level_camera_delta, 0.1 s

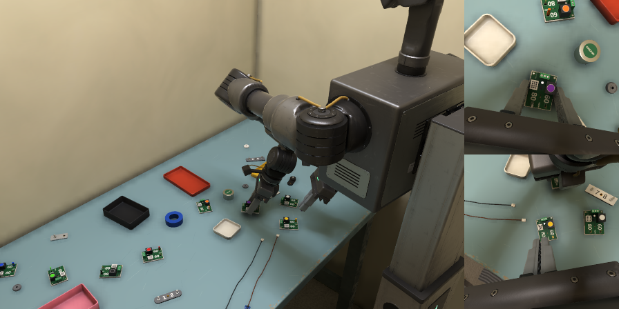R 227 863 1054, -50 87 2, 5 1 100, 2. L 68 925 1133, -42 90 5, 13 0 99, 44. Base. Camera 954, 0 54 84, 100 -1 0

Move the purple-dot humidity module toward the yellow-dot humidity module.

R500500500500500500498 L500511500500500500490 B500500500
